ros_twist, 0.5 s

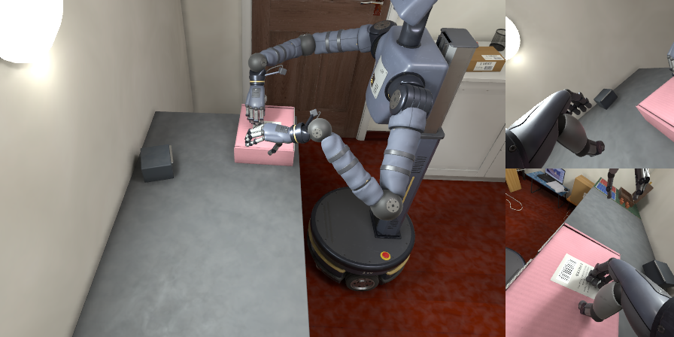R 538 -20 898, -13 -8 -99, 13 99 -9, 39, tips 15 20 124, 21 74 125, 4 74 125, -13 75 121, -28 77 109. L 536 276 1007, 49 -10 -87, -85 17 -50, 69, tips 15 -5 124, 21 -89 125, 4 -89 125, -13 -89 122, -27 -91 108. Base. Camera 518 1270 1879, 3 -71 -70, -100 -5 1

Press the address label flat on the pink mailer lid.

right_twist: {linear: {x: -0.016, y: 0.005, z: 0.002}, angular: {x: 0.00, y: 0.00, z: 0.00}}
right_gripper: {position: 0.047}
right_thumb: {thumb_x: 0.000, thumb_y: 0.000, thumb_z: 0.000}
right_index: {index_x: 0.000, index_y: 0.000, index_z: 0.000}
right_middle: {middle_x: 0.000, middle_y: 0.000, middle_z: 0.000}
right_ring: {ring_x: 0.000, ring_y: 0.000, ring_z: 0.000}
right_little: {little_x: 0.000, little_y: 0.000, little_z: 0.000}
left_twist: {linear: {x: -0.001, y: 0.000, z: 0.000}, angular: {x: 0.00, y: 0.00, z: 0.00}}
left_gripper: {position: 0.069}
left_thumb: {thumb_x: 0.000, thumb_y: 0.000, thumb_z: 0.000}
left_index: {index_x: 0.000, index_y: 0.000, index_z: 0.000}
left_middle: {middle_x: 0.000, middle_y: 0.000, middle_z: 0.000}
left_ring: {ring_x: 0.000, ring_y: 0.000, ring_z: 0.000}
left_little: {little_x: 0.000, little_y: 0.000, little_z: 0.000}
cmd_vel: {linear: {x: 0.000, y: 0.000}, angular: {z: 0.000}}
